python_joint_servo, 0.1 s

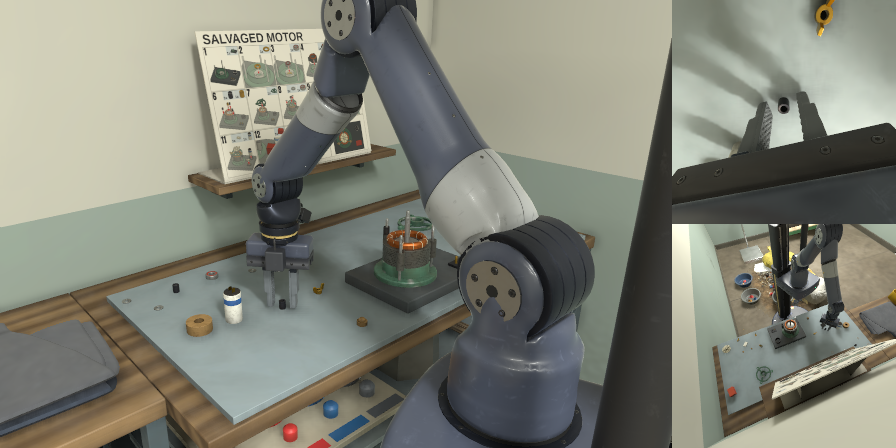R joints 20 48 87 0 44 49, 498 -159 30, 0 0 -100, -93 -35 0, 31. Torso joints 534. Base. Camera -30 577 514, 46 -82 -35, -87 -49 0
arm.servo_j([0.348, 0.840, 1.525, -0.003, 0.773, 0.862])
arm.gripper.move(0.031)
torso.move(0.534)
base.move(0.000, 0.000, 0.000)

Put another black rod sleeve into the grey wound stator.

arm.servo_j([0.349, 0.847, 1.523, 0.000, 0.768, 0.860])
